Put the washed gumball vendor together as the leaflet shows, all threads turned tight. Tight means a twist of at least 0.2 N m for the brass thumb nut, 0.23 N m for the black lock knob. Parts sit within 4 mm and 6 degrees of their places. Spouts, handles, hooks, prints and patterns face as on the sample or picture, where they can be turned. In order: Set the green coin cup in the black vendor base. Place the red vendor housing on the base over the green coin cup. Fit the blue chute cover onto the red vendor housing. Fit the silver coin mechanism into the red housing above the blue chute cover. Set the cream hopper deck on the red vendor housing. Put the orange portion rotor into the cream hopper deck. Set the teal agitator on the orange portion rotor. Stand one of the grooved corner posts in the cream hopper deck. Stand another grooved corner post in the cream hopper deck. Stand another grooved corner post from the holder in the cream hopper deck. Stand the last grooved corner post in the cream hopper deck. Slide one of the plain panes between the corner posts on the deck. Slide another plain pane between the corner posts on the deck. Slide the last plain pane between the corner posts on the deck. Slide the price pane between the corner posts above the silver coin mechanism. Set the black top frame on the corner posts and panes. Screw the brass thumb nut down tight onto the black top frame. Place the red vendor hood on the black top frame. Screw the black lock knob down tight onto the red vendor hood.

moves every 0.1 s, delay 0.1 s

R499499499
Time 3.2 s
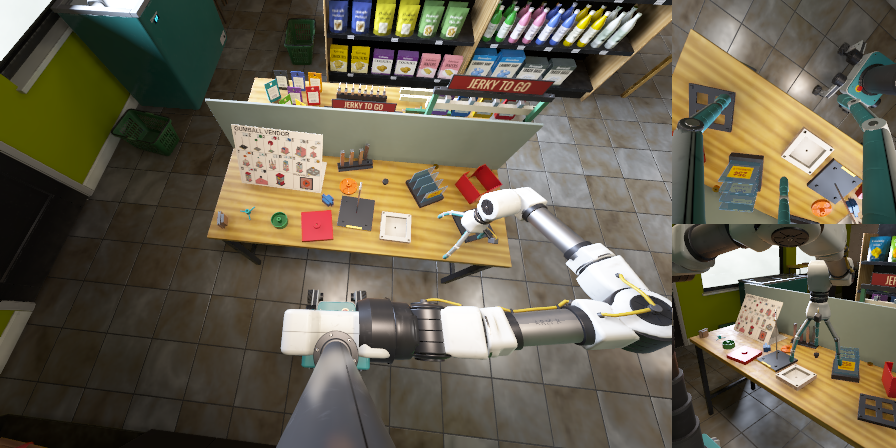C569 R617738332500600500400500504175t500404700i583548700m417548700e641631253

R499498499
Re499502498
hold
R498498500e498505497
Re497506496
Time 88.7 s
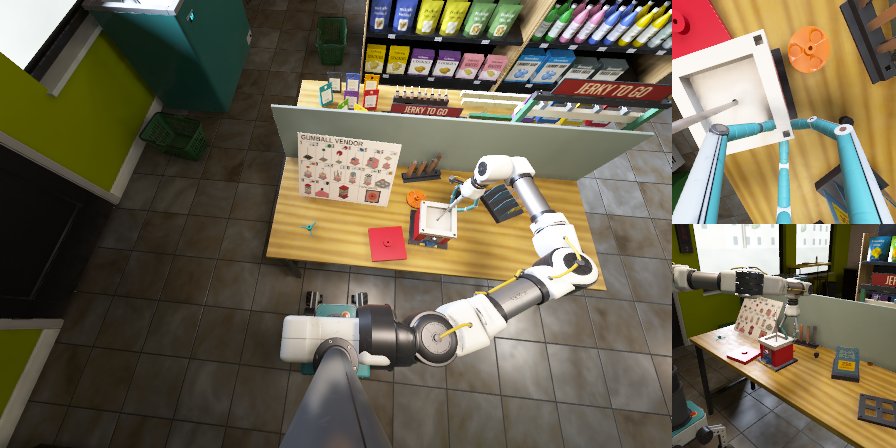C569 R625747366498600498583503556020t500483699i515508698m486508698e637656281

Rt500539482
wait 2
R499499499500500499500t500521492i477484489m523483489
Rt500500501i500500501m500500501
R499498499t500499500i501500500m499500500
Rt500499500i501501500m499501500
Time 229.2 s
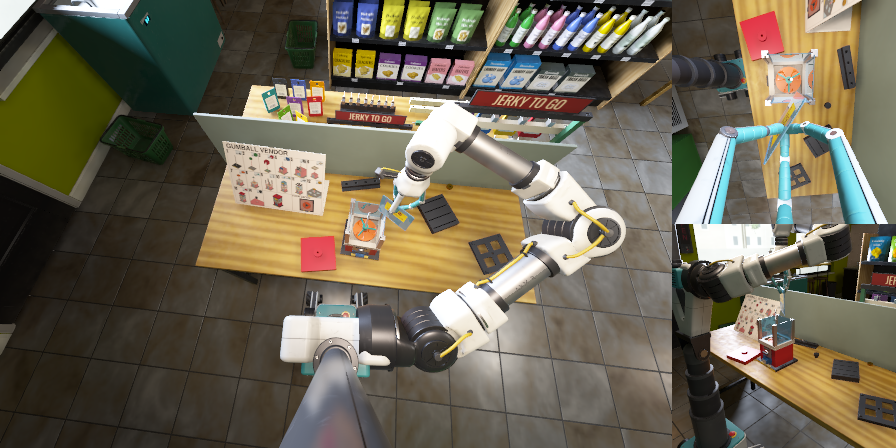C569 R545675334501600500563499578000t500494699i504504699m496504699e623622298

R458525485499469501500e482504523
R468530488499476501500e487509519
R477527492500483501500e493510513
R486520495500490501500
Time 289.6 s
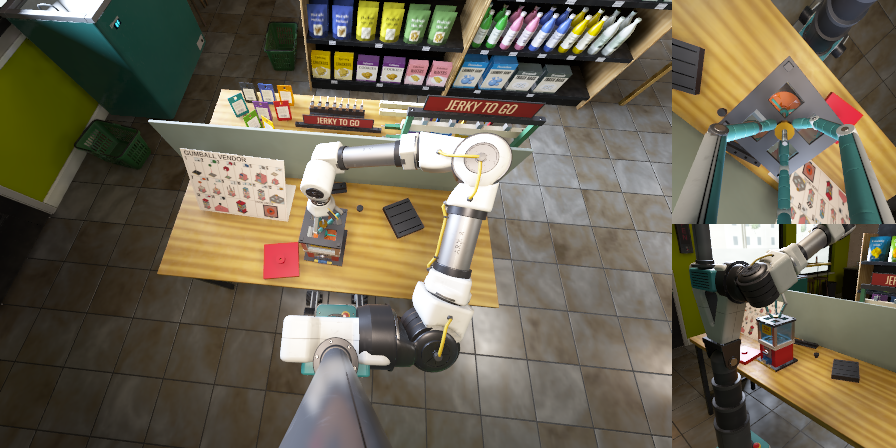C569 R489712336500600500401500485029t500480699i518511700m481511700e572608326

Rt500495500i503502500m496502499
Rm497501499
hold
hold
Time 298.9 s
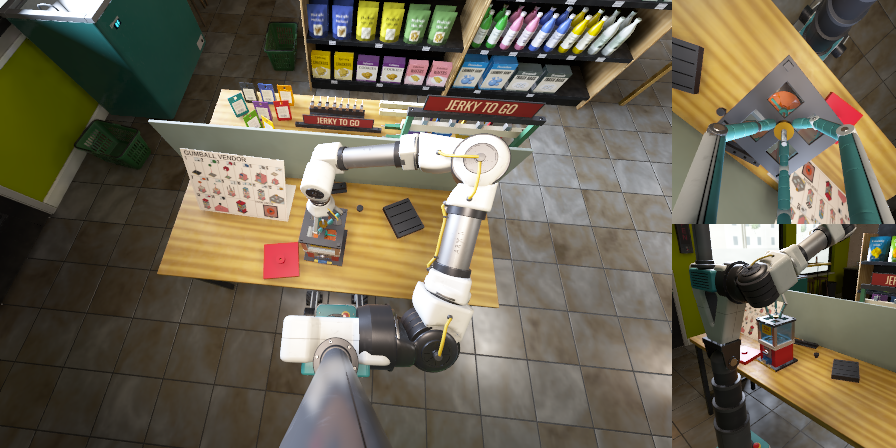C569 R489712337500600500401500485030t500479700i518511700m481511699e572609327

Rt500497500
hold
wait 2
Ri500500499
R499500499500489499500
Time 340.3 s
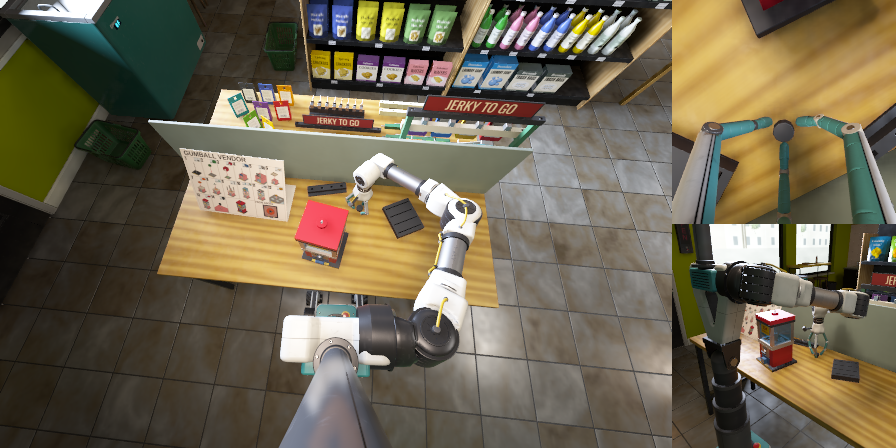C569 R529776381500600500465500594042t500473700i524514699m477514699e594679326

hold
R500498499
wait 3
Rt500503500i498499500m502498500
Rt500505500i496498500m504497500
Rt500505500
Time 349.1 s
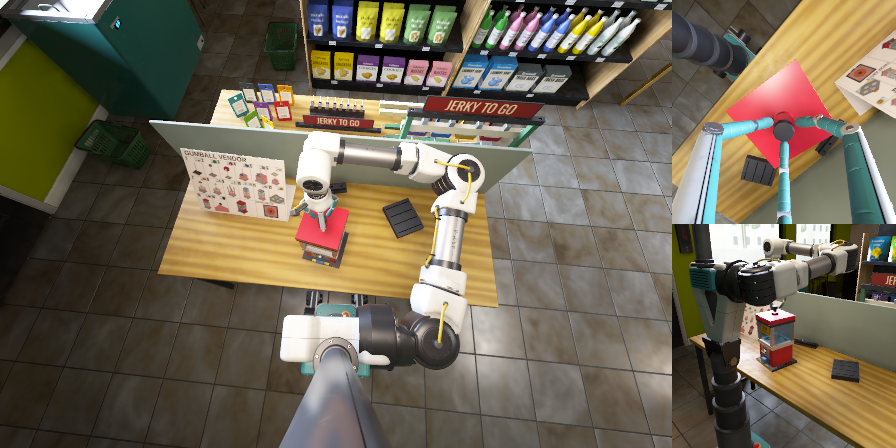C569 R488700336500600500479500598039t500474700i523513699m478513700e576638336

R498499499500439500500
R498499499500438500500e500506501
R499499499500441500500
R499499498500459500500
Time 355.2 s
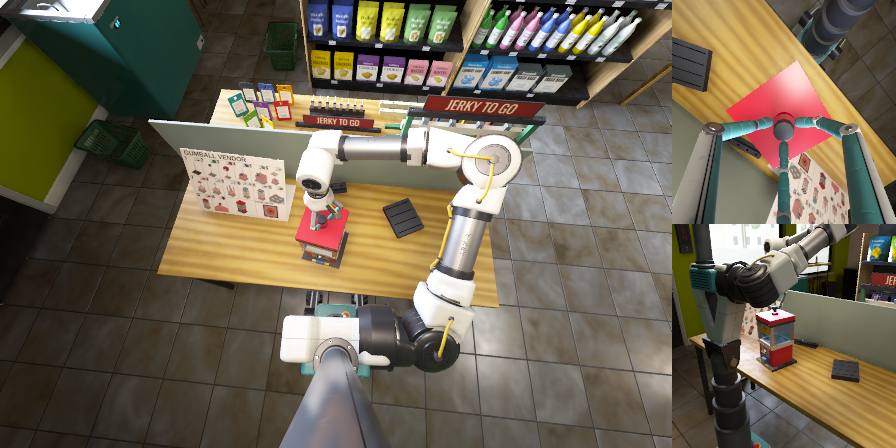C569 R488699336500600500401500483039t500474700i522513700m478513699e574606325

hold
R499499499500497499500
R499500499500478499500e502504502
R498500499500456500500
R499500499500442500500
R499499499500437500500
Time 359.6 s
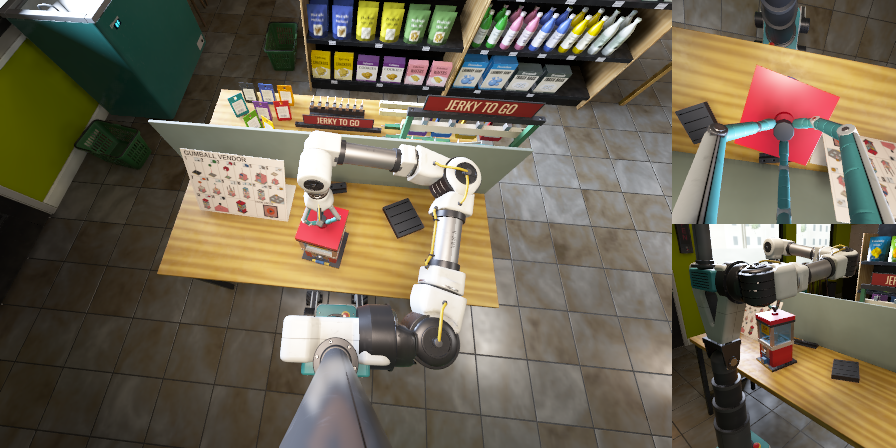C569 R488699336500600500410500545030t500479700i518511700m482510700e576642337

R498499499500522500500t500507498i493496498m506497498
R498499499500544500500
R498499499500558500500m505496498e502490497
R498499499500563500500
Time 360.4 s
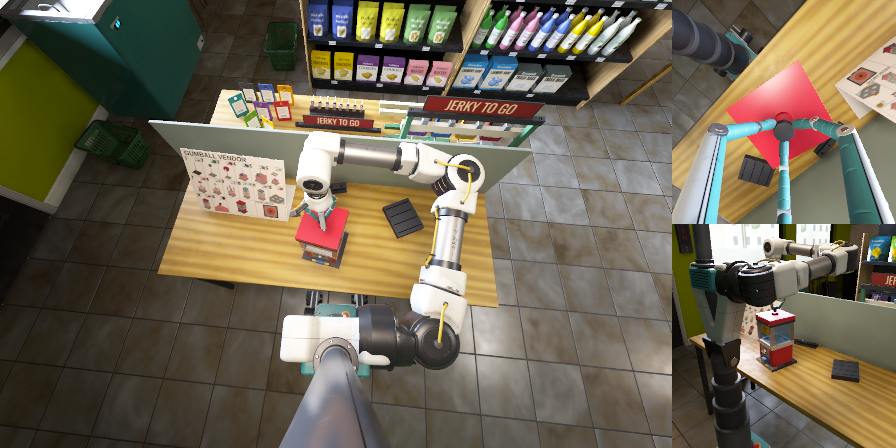C569 R488700336500600500482500598028t500480700i517511700m482510699e576638336

R499499499500565500500
R499499499500565500500
R499499499500565500500e504488496
R499499499500565500500
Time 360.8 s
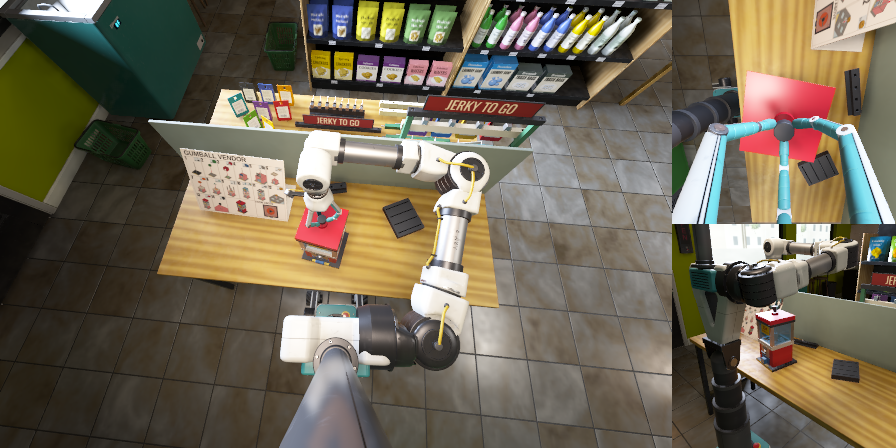C569 R488699336500600500559500581028t500480700i518510700m482511699e576634335

R498499499501565500500
R499499499501565500500
R499499499500565500500
R499499499500565500500e502486495
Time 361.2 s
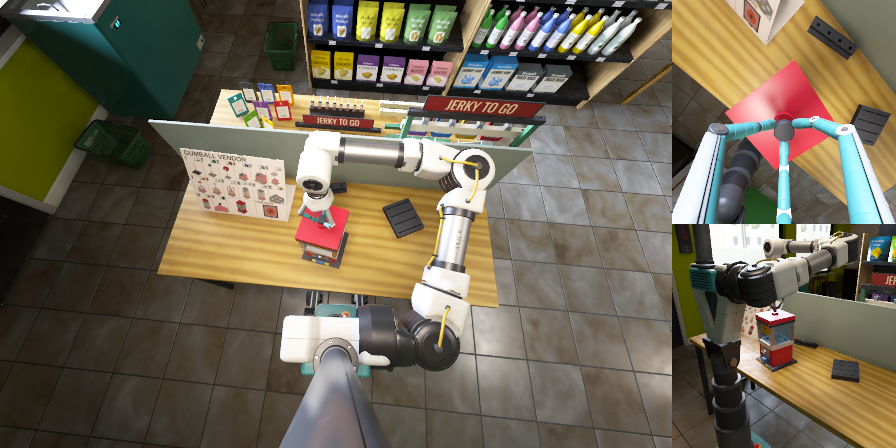C569 R488699336500600500599500513028t500480700i518510700m482511699e577629334

R499499499500565500500
R499499499500565500500
R499499499500565500500
R499498499500565500500
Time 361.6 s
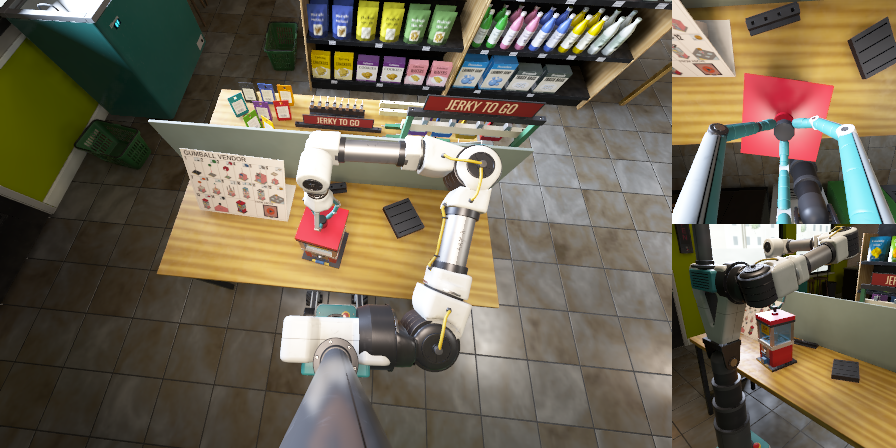C569 R488699336500600500571500430028t500480700i518510700m482511699e577624332

R499499499500564500500e499484494
R499499499500564500500
R499499499500565500500
R499499499500565500500
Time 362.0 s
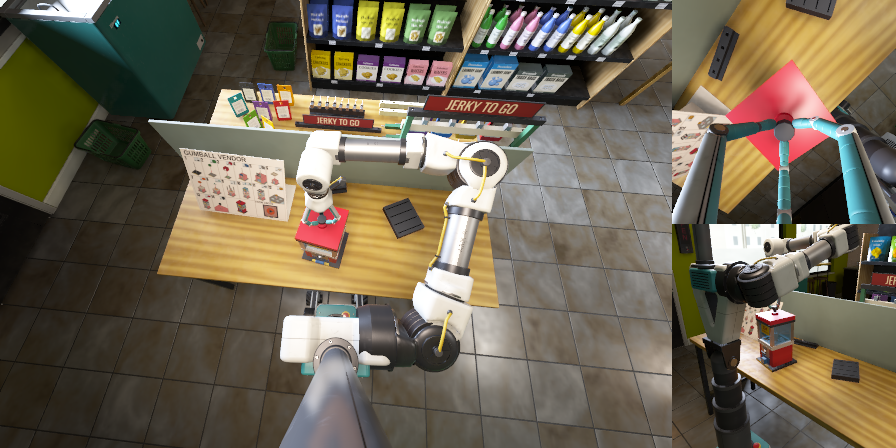C569 R488699336500600500499500400028t500480700i518510700m482511699e576618330

R498498499500565500500e498481492
R499498499500565500500
R498499499500565500500i492496498m505494499
R499499498500561500500
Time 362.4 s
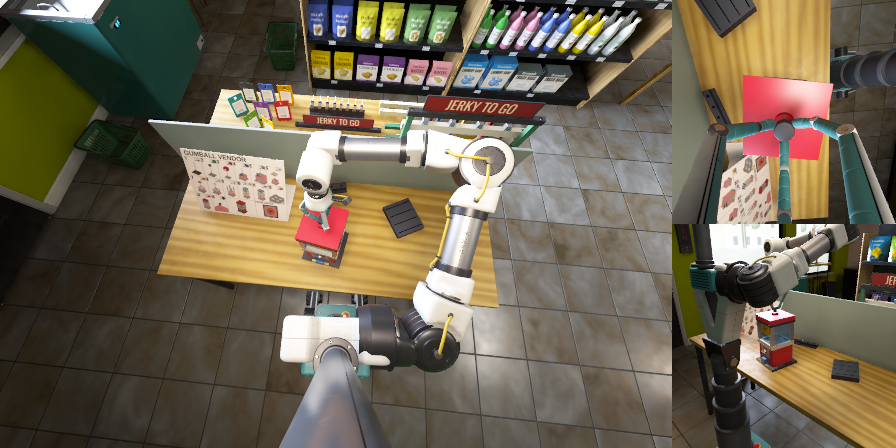C569 R488700336500600500434500425028t500480700i518510700m482511699e575612327

R499498499500542500500
R498498499500521500500
hold
hold
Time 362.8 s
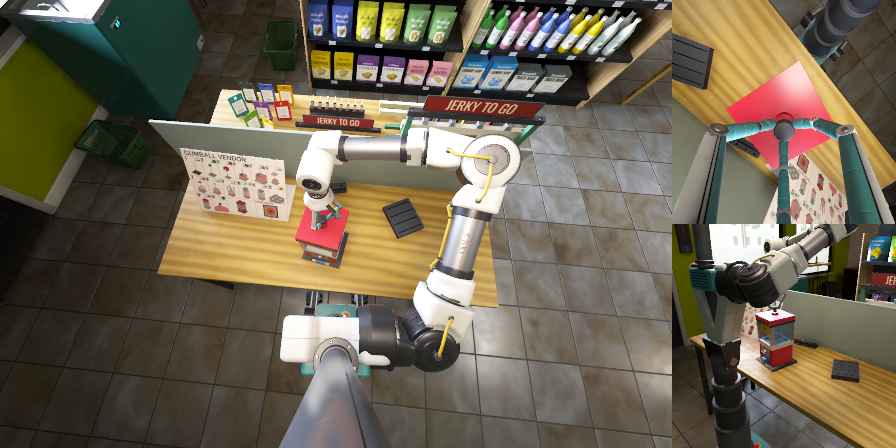C569 R488700336500600500402500482028t500480700i518511700m482510700e574607326

Rm506496498
Rt500505499i494497498m504497498
R499499499t500502500i498499500m501499500
Rt500499500i501500500m499500500
Ri501501500m499501500
Rt500498500i502501500m498501500
Rt500498500i502501500m498501500
Rt500496500i503502500m496502500
Rm497502500
hold
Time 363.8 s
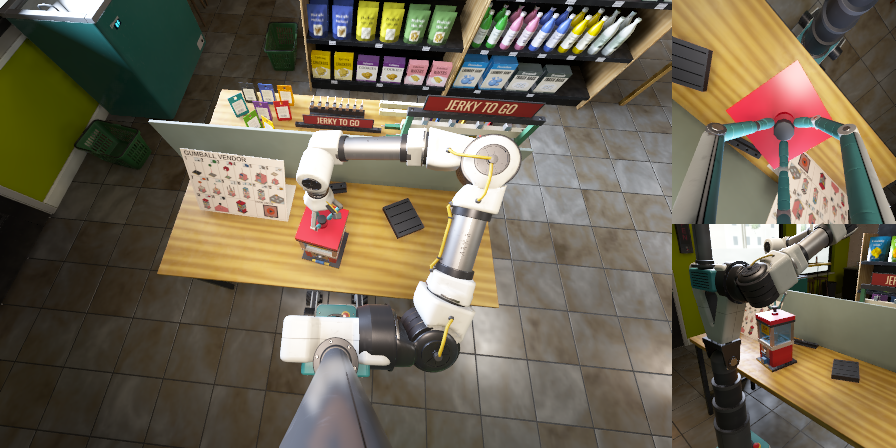C569 R488700336500600500401500483036t500476700i521512700m479512700e574607326

Rt500500499i500500499
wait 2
R499500499500496500500
R499500499500478500500
R499500499500457499500
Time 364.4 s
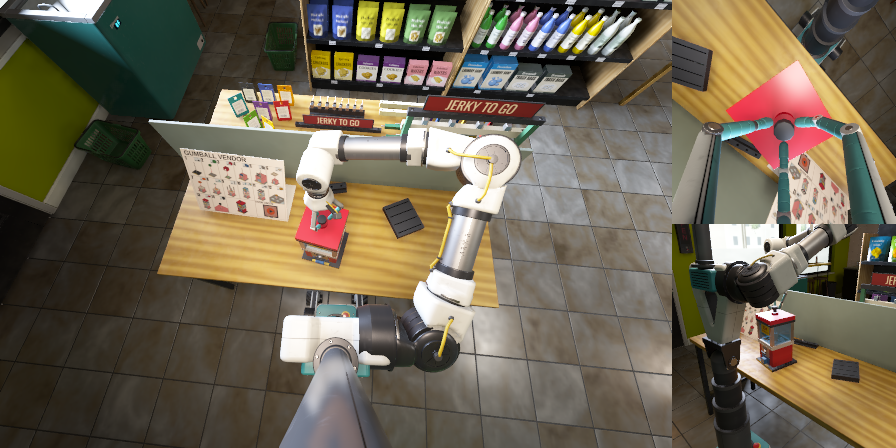C569 R488700336500600500402500482039t500474699i522513699m477513700e574607326

R499500499500442499500
R498499499500436500500e504517507
R498499499500435500500
R499499498500435500500
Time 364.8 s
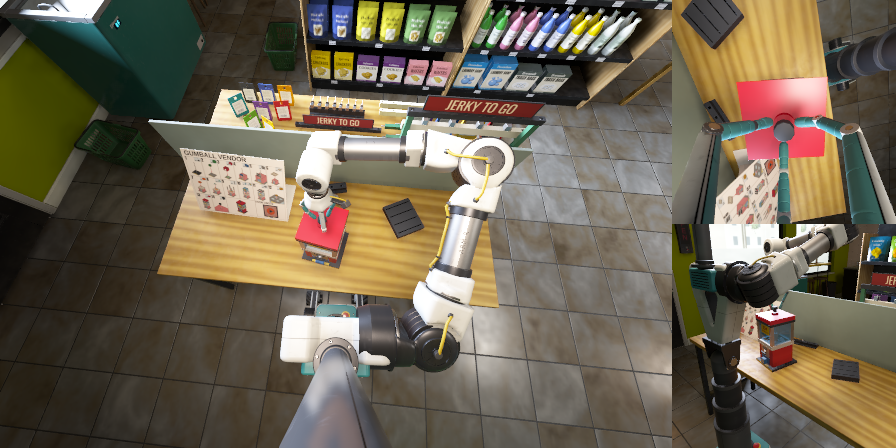C569 R488700336500600500430500428039t500474699i522513699m477513700e575613328

R499499499500436500500
R499499499500436500500
R499499499500435500500
R499499499500435500500
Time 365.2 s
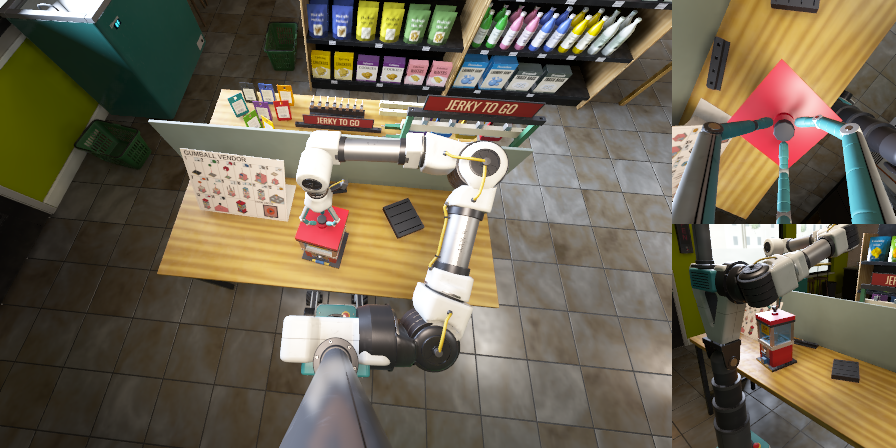C569 R488700336500600499504499400039t500474699i522513699m477513700e576619331

R499499499500435500500e503514504
R499499499500435500500
R499499499500435500500
R498499498500436500500
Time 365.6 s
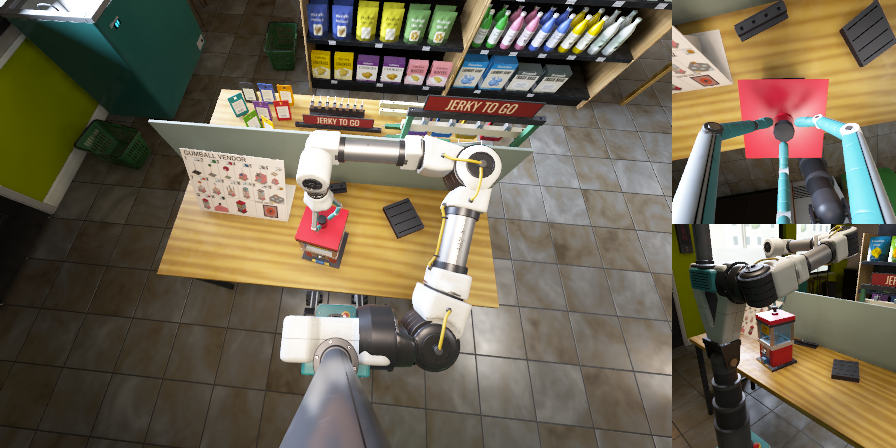C569 R489699336500600500575499434039t500474699i522513699m477513700e577624332

R499500499500436500500
R499500499500435500500e503513503
R499499499500435500500
R499499498500435500500
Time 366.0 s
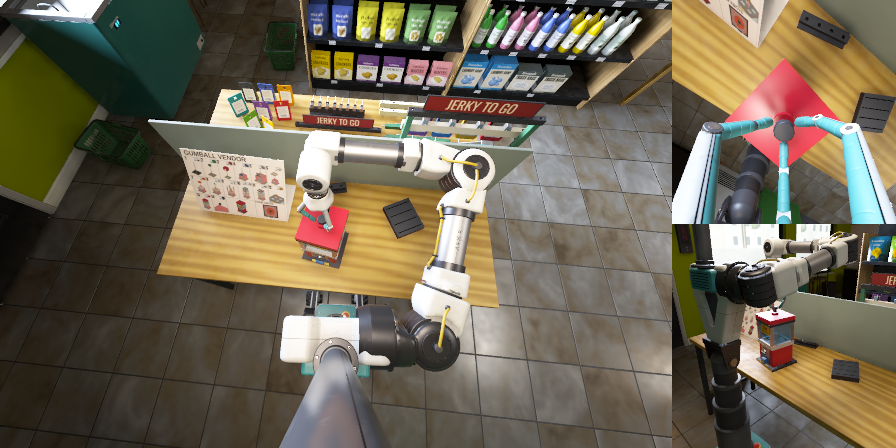C569 R488699336500600500600500508039t500474699i522513699m477513700e577630334

R498499498500435500500
R498499499500435500500
R499499499500435500500e500511502
R499499499500436500500
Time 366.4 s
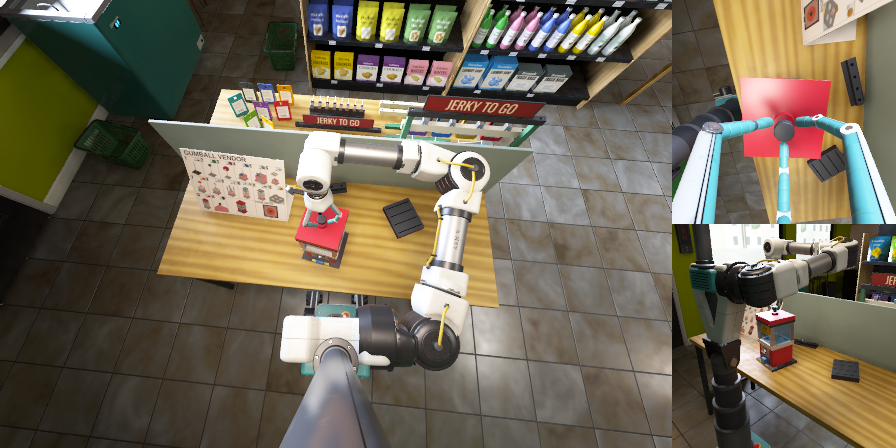C569 R488700336500600500570500571039t500474699i522513699m477513700e576634335

R499500499500436500500
R499500499500435500500
R499499499500435500500e501510501
R499499499500435500500
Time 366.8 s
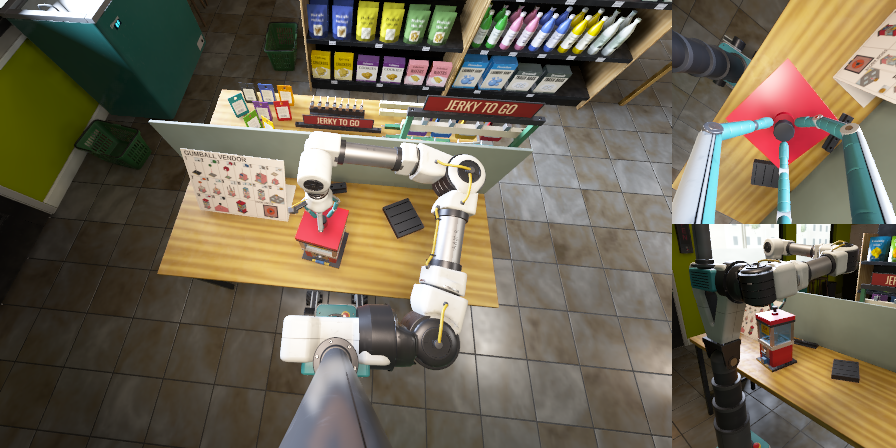C569 R488700336500600500497500600039t500474699i522513699m477513700e576639336

R499499499500435499500
R498499499500439499500
R498499499500458500500
R499499498500479500500
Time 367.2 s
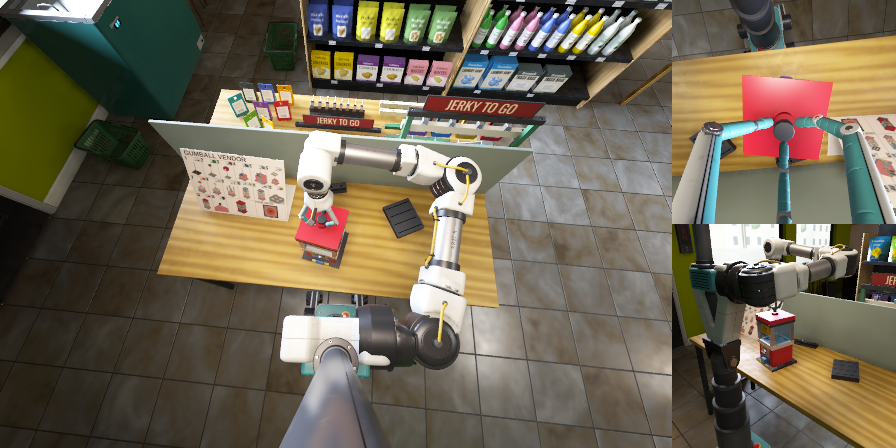C569 R488700336500600500420500560039t500474699i522513699m477513700e575641337

hold
hold
hold
hold
hold
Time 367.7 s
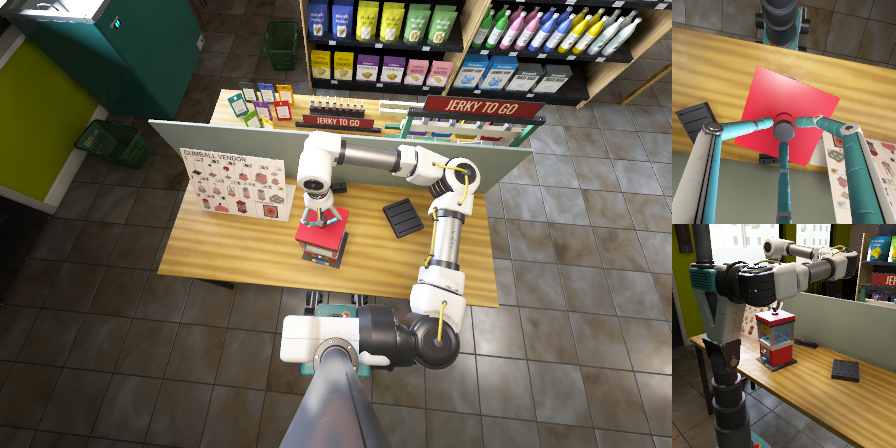C569 R488700336500600500410500544039t500474699i522513699m477513700e575642337

Rt500504500i496498500m505497499
hold
Rt500504500i496498500m505497499
Rt500504500i496498500m504498500
Rt500504500i496498500m500501500
Rt500502499i497498499m503499499
Rt500505498i492495497m509495497
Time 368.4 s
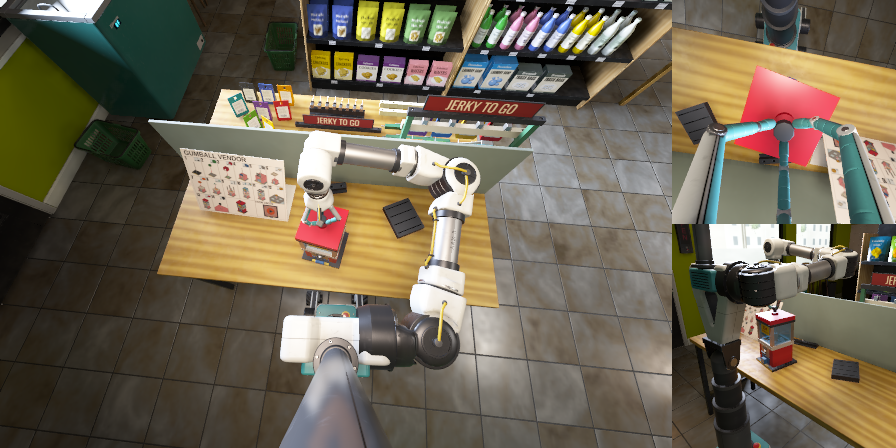C569 R488700336500600500410500544030t500479699i518511700m481511700e575642337

Rt500503499i495496498m507496498
R499499499500512500500i495497498e501495499
R499499499500533500500
R499499499500552500500t500504499m505496498
R499499499500562500500
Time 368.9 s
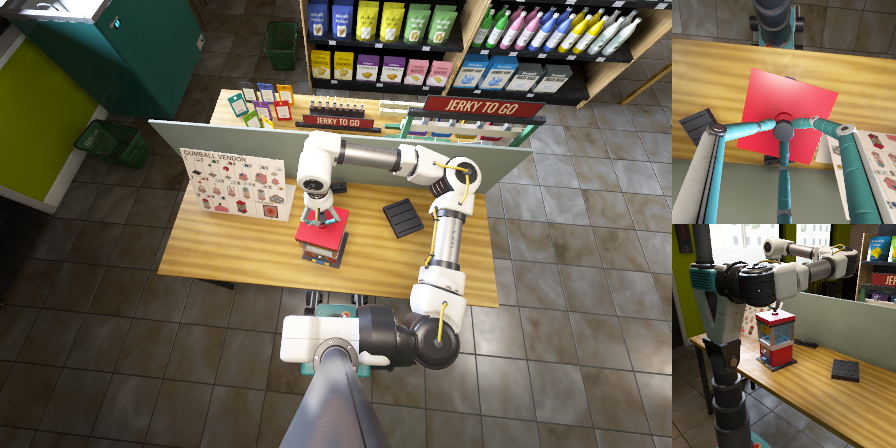C569 R488700336500600500414500552029t500479699i518510699m482511699e576641336

R499499499500564500500
R499499499500565500500
R499499499500565500500e504490497
R498499499500565500500
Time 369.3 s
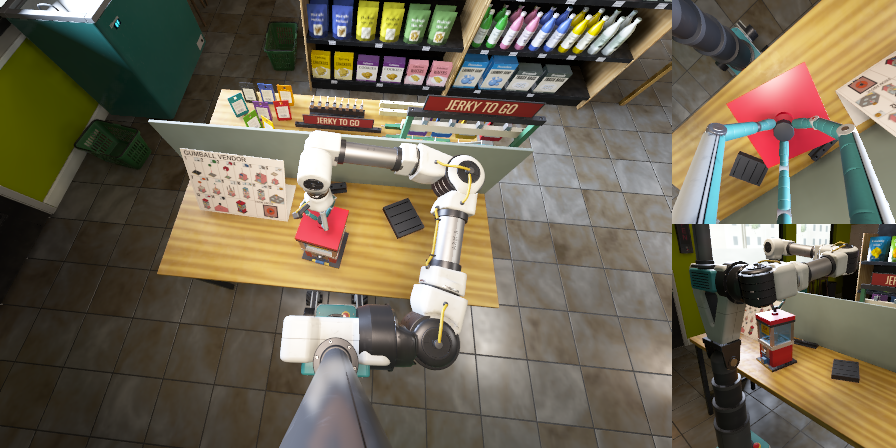C569 R488700336500600500482500598029t500479699i518510699m482510699e576638336

R498499499500565500500
R499499499501565499500
R499499499501565500500
R499499498500565500500i494499499e503487496
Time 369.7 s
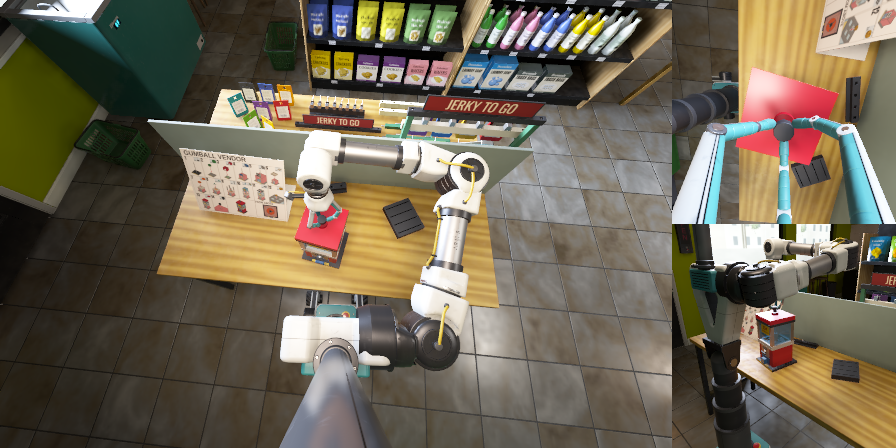C569 R488699336500600500559500581029t500479699i518510699m482510699e576634335

R499499499500565500500
R498499499500565500500
R498499499500565500500
R499499499500565500500
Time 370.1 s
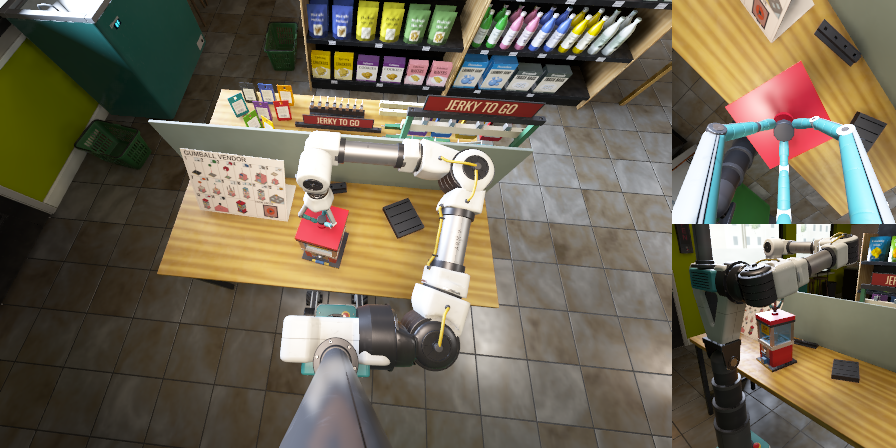C569 R488700336500600500599500513029t500479699i518511699m482511699e577630334

R499499499500565500500t500503499i494497498m505495499e502486495
R499499499500564500500
R499499498500564500500
R499499499500565500500
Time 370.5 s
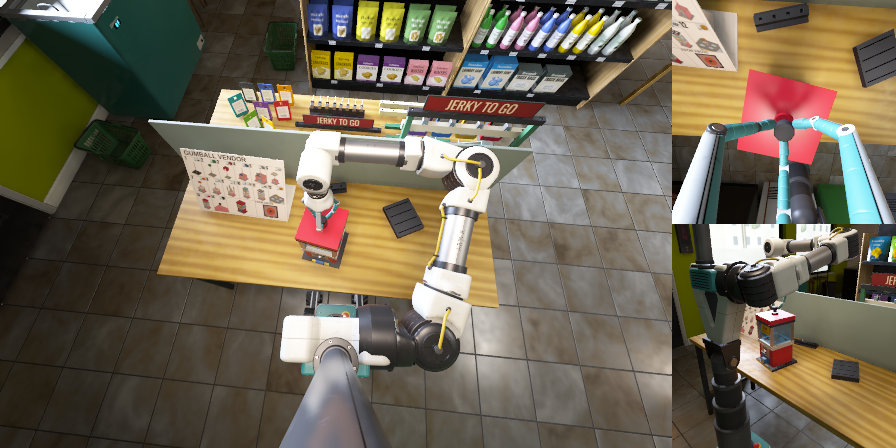C569 R488700336500600500578500437029t500480699i518511699m482510699e577625333

R498499499500565499500
R498499499500565499500e499483494
R498499499501565500500
R499499499501565500500
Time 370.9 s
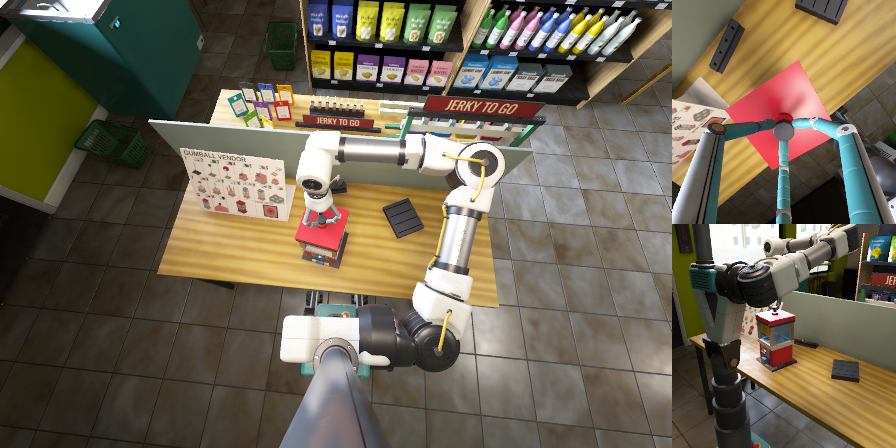C569 R488700336500600500519500402029t500479699i518510699m482510699e576620331

R499499499500565500500
R499499499500565500500
R499499499500565500500e498481491
R499499499500564500500
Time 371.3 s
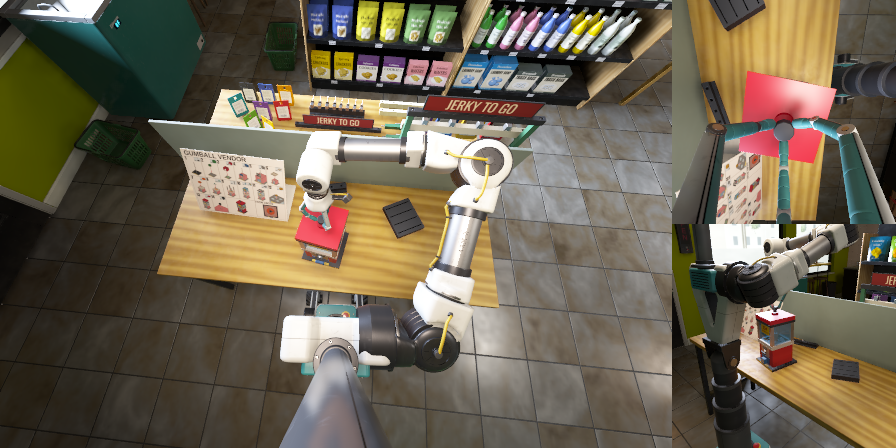C569 R488700336500600500442500419029t500479699i518510699m482510699e576614328

R499499499500552500500
R499499499500531500500
hold
hold
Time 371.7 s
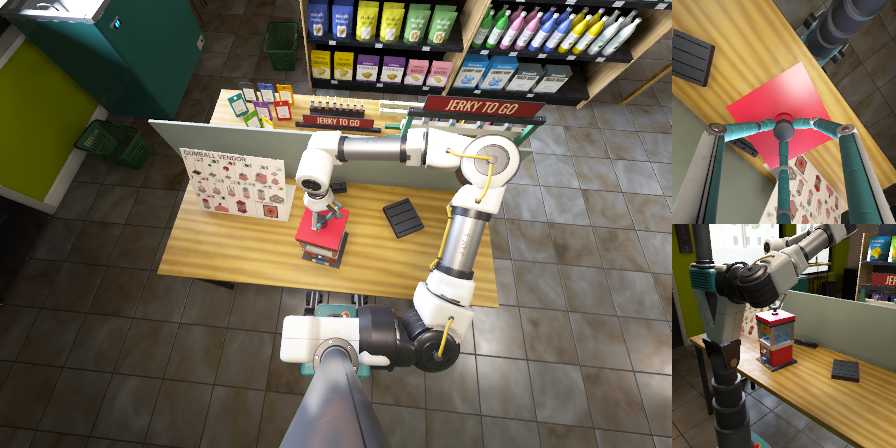C569 R488700336500600500402500480029t500479699i518510699m482510699e574607326

hold
Rt500503500i495499499m503497499
Rt500501500i498500500m501499500
Rt500499500i501500500m499500500
Ri501501500m499501500
Rt500498500i502501500m498501500
Rt500497500i502501500m498501500
Ri502501500m497502500
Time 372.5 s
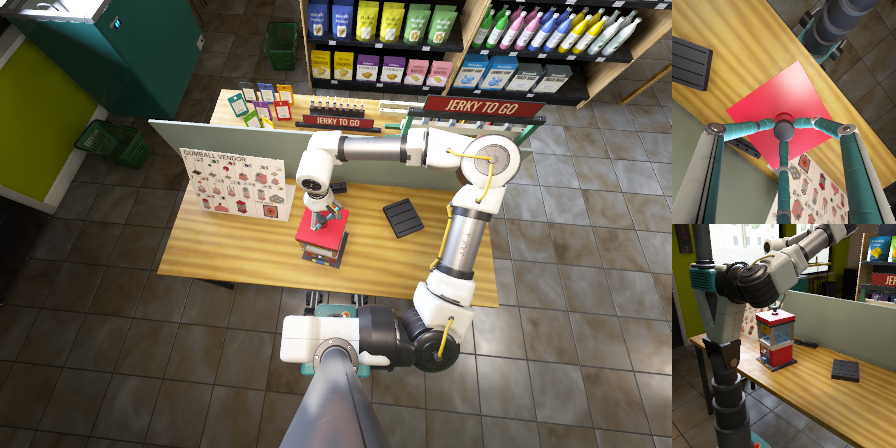C569 R488700336500600500402500483033t500477699i520511700m480511700e574607325

Ri502501500
Rt500499500
hold
R499500499500497500500
R499500499500478500500
R499500499500457500500
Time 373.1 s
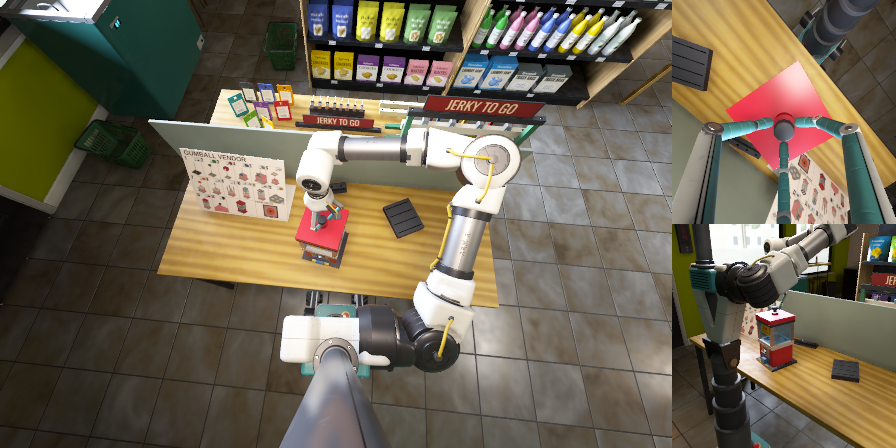C569 R488700336500600500402500483038t500474699i522513700m478513700e574607326

R499499499500442500500
R498499499500437500500
R498499499500435500500
R498499499500435499500e503516507
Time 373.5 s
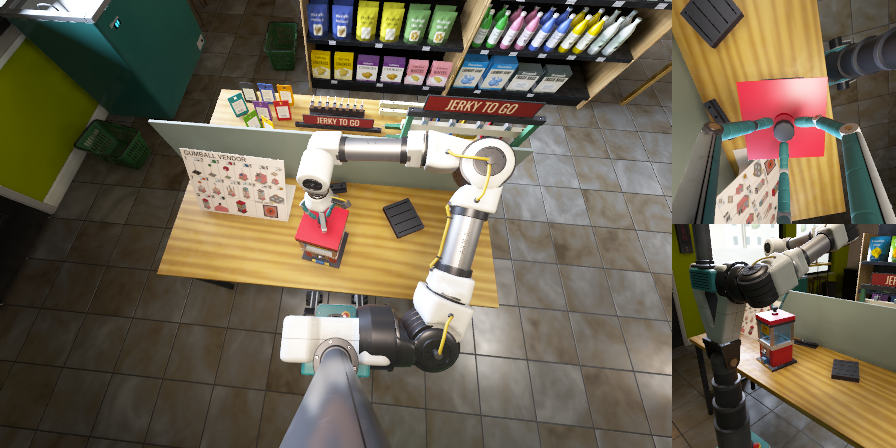C569 R489700336500600500424500436039t500474699i522513700m478513700e576613328

R499499499501435500500
R499499499501435500500
R499500499500435500500
R499499499500436500500
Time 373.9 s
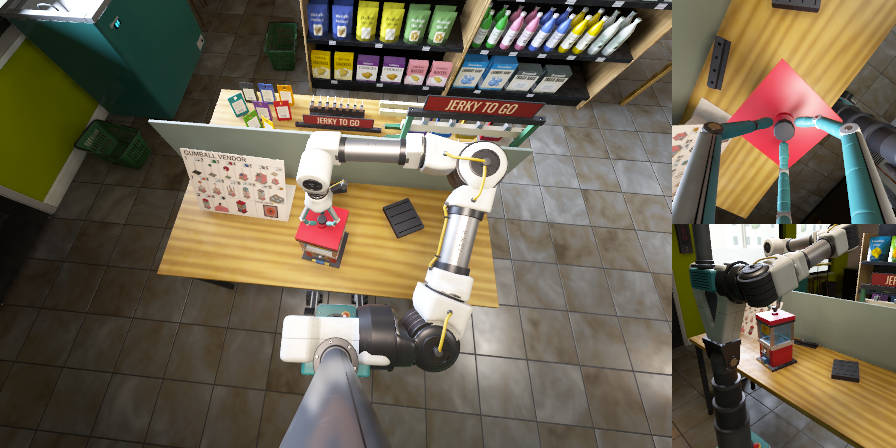C569 R488700336500600500494500400039t500474699i522513700m478513700e577620331

R499499499500436500500e502514504
R499499499500435500500
R499499499500435500500
R498500499500435500500
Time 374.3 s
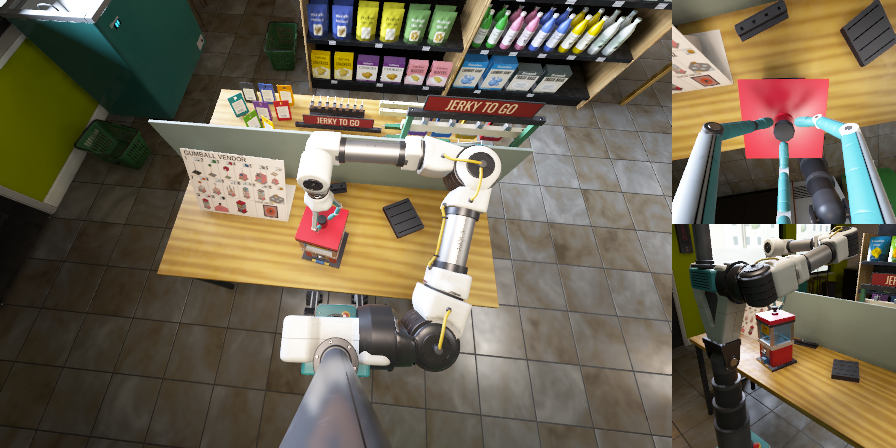C569 R488700336500600500575500434039t500474699i522513700m478513700e577625333

R499499499500435500500
R499499498501435500500e500513503
R499499499501436500500
R499500499500436500500
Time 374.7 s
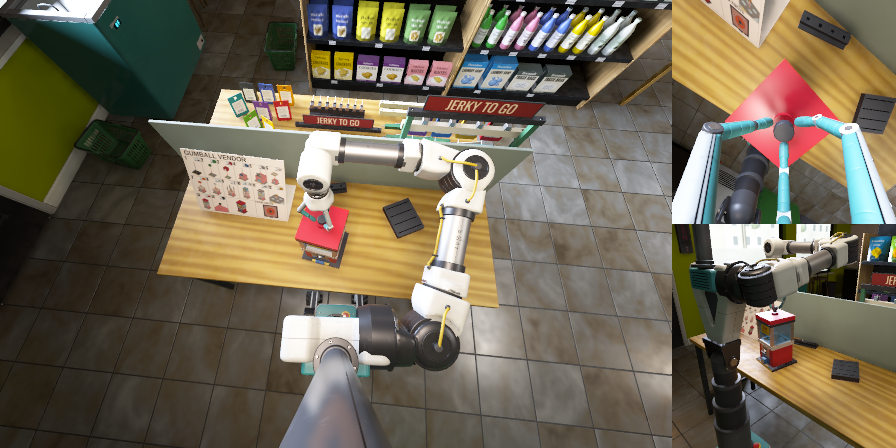C569 R488700336500600500600500509039t500474699i522513700m478513700e577631334

R499499499500435500500e501511502
R499499499500435500500
R499499498500435500500
R499499498500435499500
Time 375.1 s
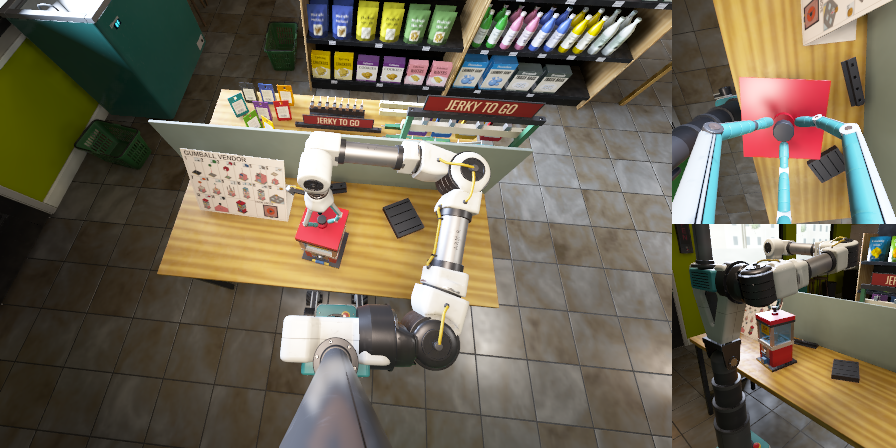C569 R488700336500600500563500578039t500474699i522513700m478513700e577634335

R498500499500435500500
R498499500500435500500e501507501
R499499499500436500500
R499499499500436500500
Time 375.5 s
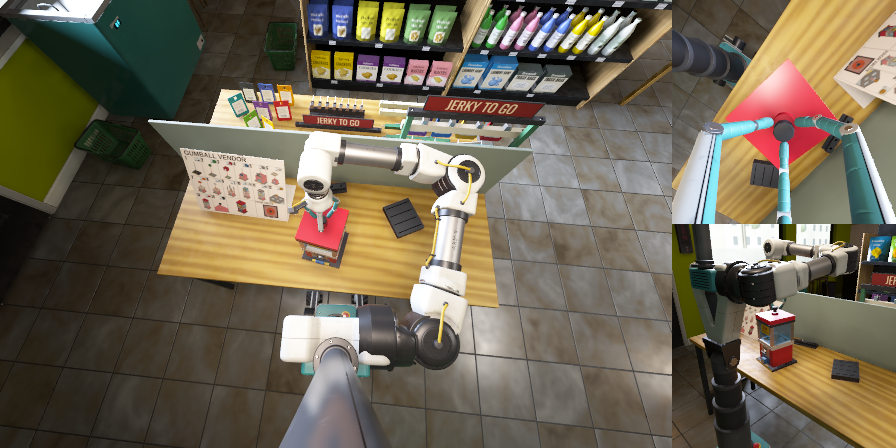C569 R488700336500600500487500599039t500474699i522513700m478513700e576639336

R499499498500435500500
R499500499500439499500
R499499499500458500500
R498499499500479500500
